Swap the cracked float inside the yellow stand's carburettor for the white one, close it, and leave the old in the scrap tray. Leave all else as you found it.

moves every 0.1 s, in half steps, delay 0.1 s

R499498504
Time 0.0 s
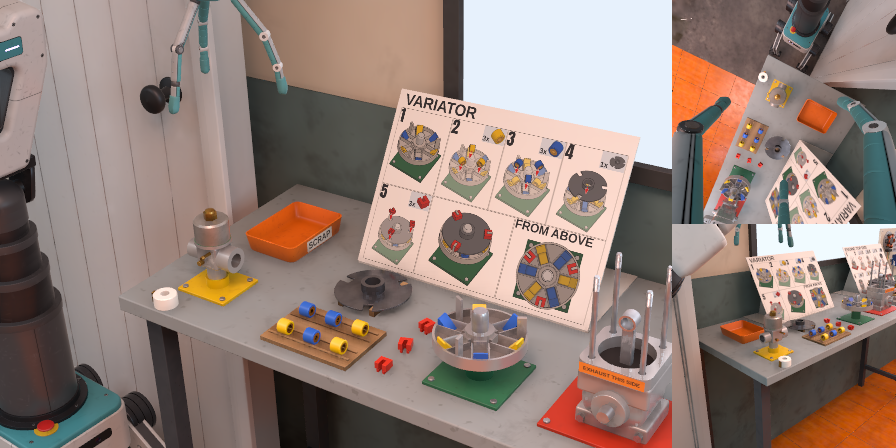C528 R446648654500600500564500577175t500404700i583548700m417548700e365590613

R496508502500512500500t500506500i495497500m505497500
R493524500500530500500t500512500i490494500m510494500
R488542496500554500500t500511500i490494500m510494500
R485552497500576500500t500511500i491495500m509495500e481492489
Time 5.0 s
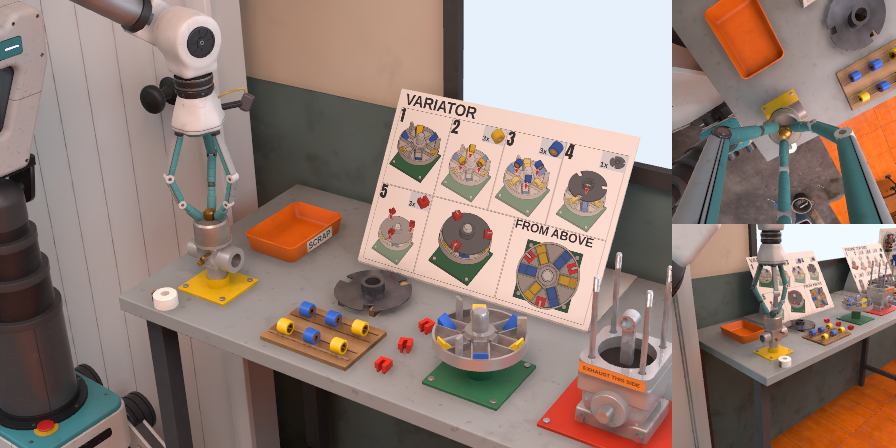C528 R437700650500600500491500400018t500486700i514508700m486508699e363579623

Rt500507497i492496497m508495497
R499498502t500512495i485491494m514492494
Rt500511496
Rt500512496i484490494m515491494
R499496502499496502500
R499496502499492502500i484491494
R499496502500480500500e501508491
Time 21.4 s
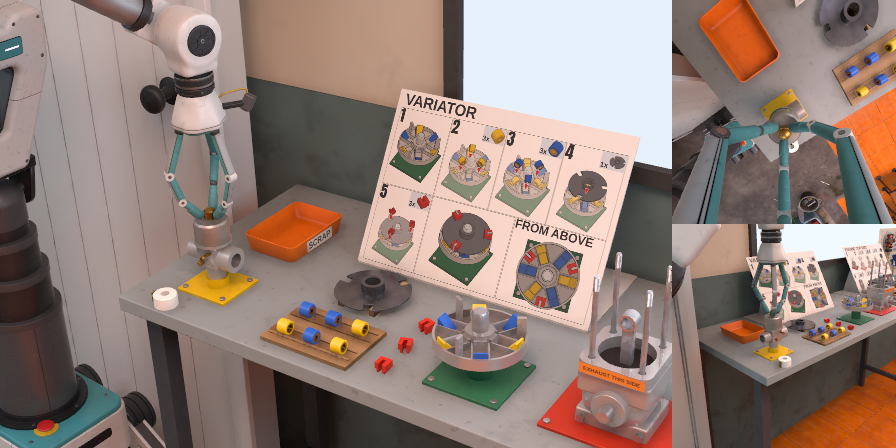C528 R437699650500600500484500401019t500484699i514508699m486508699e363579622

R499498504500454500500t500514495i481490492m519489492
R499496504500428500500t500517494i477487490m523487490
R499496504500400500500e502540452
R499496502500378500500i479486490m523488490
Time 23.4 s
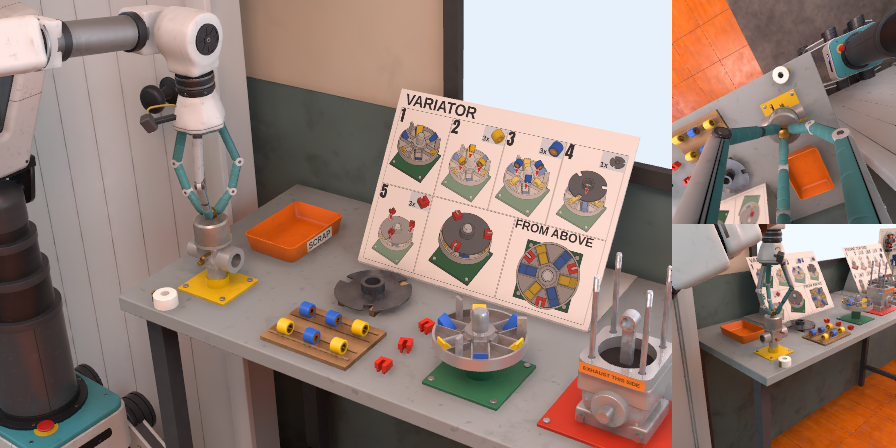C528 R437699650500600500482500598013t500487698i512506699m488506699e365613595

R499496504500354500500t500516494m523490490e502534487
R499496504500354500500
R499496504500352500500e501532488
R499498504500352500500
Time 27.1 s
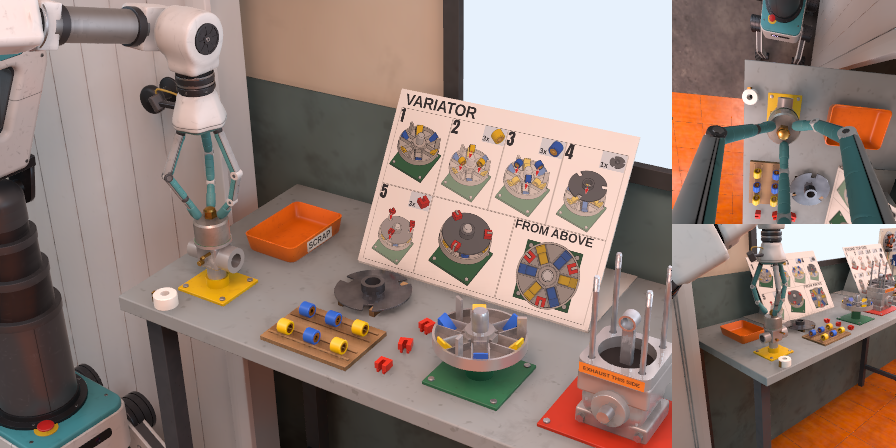C528 R437699650500600500594500533029t500479699i518510699m482511700e364600602

R499498502498640499500e495454531
R500498503500640500500
R500498503500640500500e497454538
R500498503500640500500
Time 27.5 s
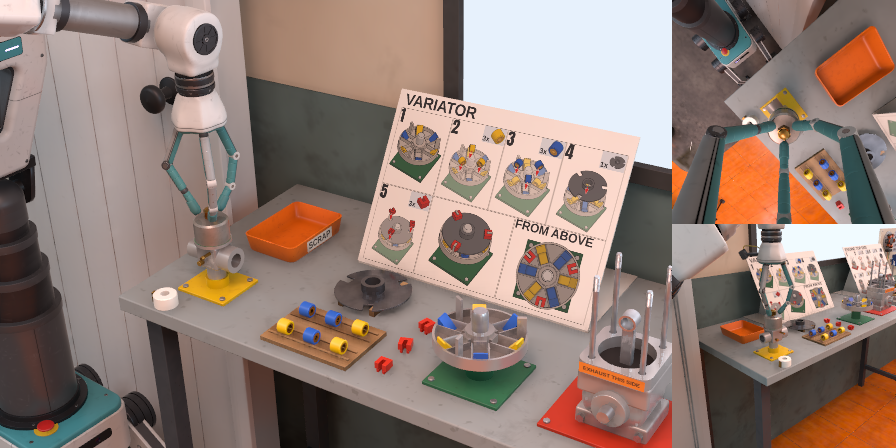C528 R437699650500600500590500457029t500479699i518510699m482511700e363593607

R499498502500640500500e498450548
R498498503500638500500
R499498502500638500500
R500496503500632500500e499454556
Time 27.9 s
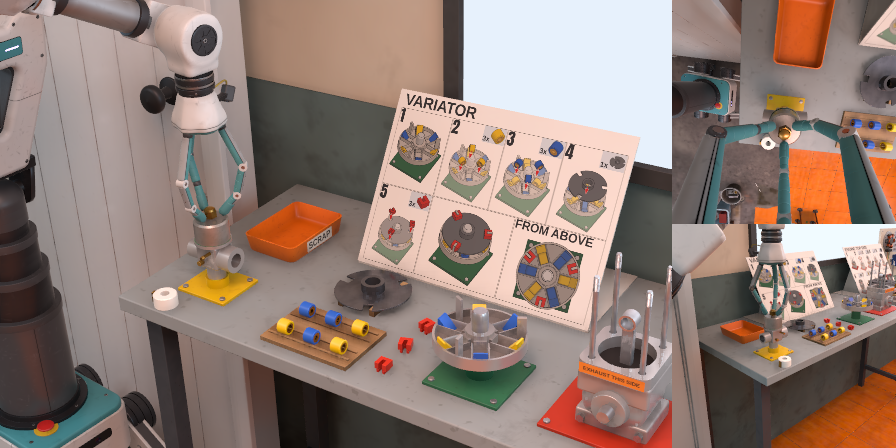C528 R437699650500600501535500406029t500479699i518510699m482511700e362585615

R500496503500596500500
R500496503497554500500
hold
hold
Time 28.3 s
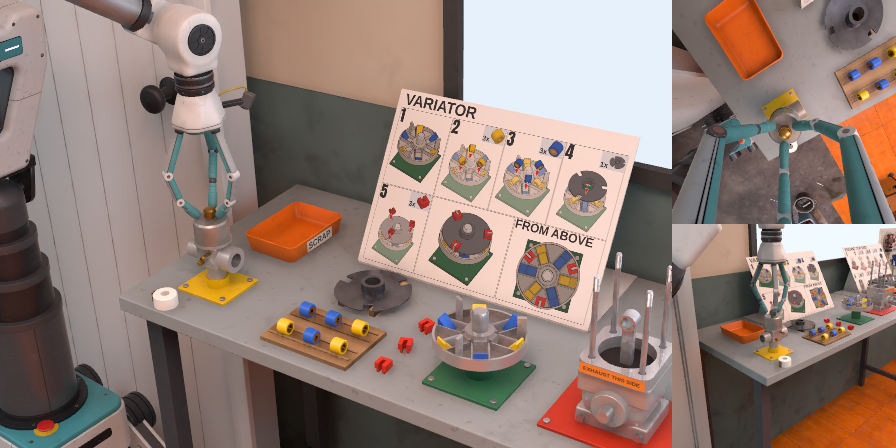C528 R437699650500600500485500401029t500479699i518510699m482511700e363580621

R500498503500502500500
hold
hold
hold
R500498503500498500500t500502500i498499500m503498500
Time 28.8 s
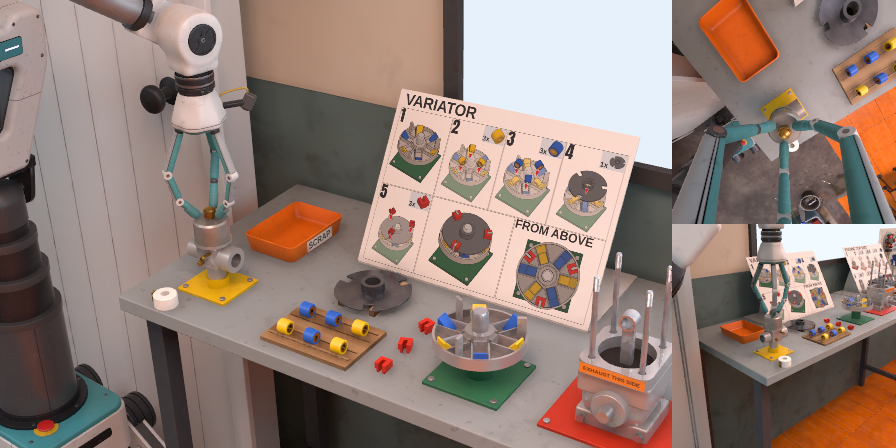C528 R437699650500600500483500401029t500479699i518510699m482511700e363580621

R499498502500496500500t500505500i496498500m504497500
Rm505497500
R499500502500494500500t500505500i496498500m504498500
R499500504500486500500t500501500i499500500m501499500
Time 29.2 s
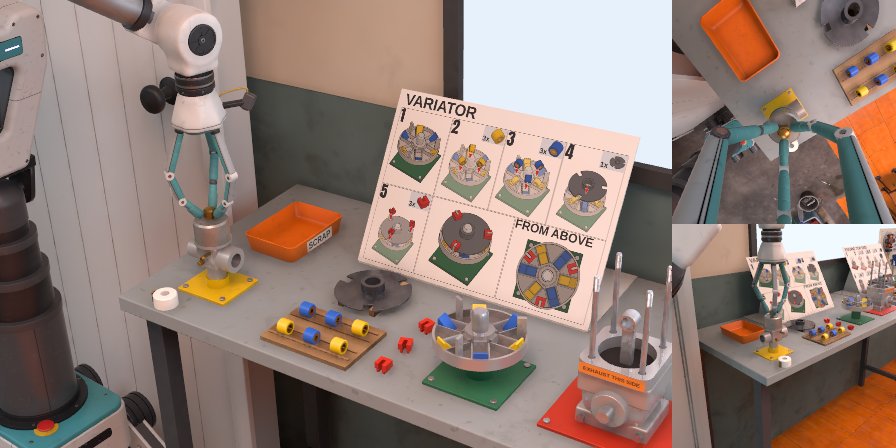C528 R437699650500600500485500401018t500485699i514508699m487508700e362580621

R499500504500476500500t500505498i493496498m507496497
R500498503500454500500t500511496i487492495m515492494
R500498503500430500500i486492495m515492494
R500498503500400500500t500511497i485490494m517491494e501538454
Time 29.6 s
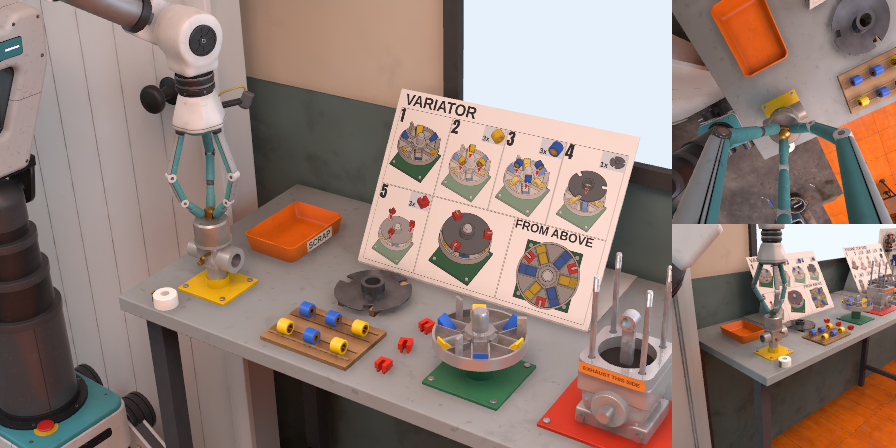C528 R437699650500600500507500400014t500487698i512508699m488507699e363583617

R500498503500378500500
R500496503500362500500t500511496e499548447
R500498503500356500500m517491493
R500498503500354500500e501554451
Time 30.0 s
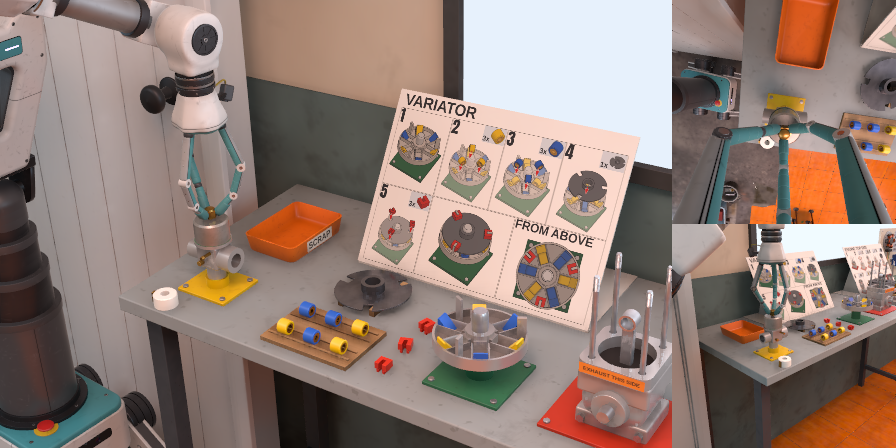C528 R437699650500600500571500429014t500487698i512507699m488506699e363590609

R500498503500354500500
R500498503501354498500i486491494m517492493e502552460
R499498504500354500500t500513496i484490493m520491492
R499498504500354500500t500515495i481488492m522490491e504546471
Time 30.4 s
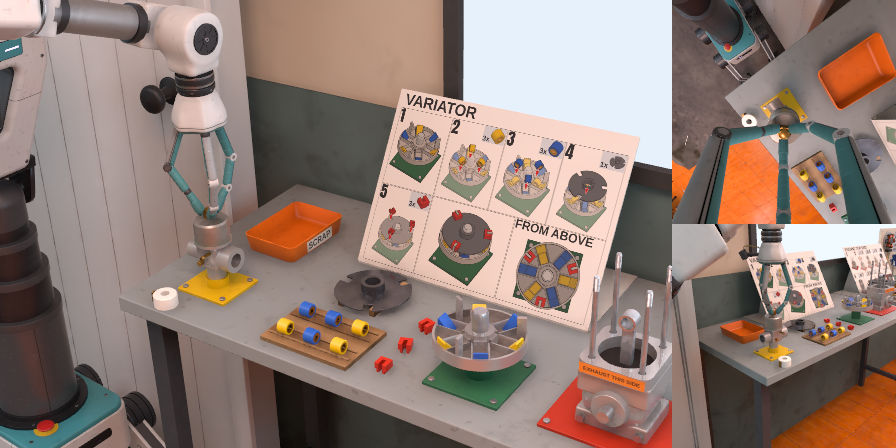C528 R437699650500600500600500503014t500487698i512507699m488506699e363599603

R499498504500354500500t500517493i479487490m524488489
R499498504500354500500t500517494e500542473
R499498504500354500500
R499496504500354500500t500516494
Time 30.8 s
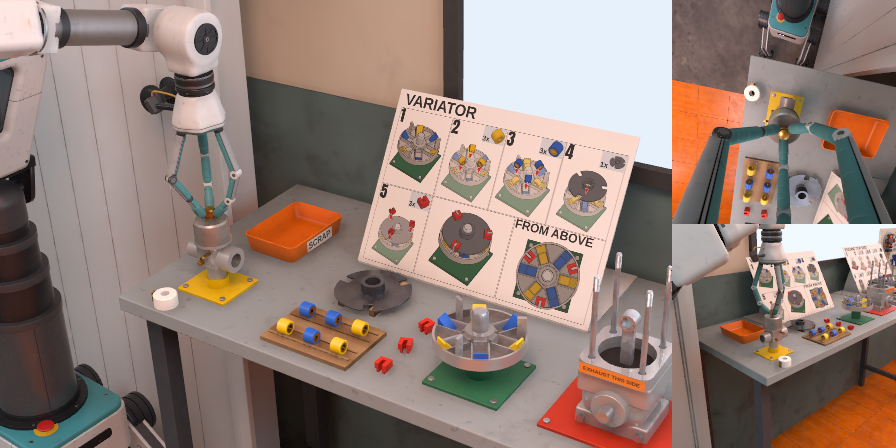C528 R437699650500600500567500574013t500487698i511507698m488506699e364606599

R499496504500354500500e504542481
R499498504500352500500
R499498504500352500500e503536485
R499496504500352500500
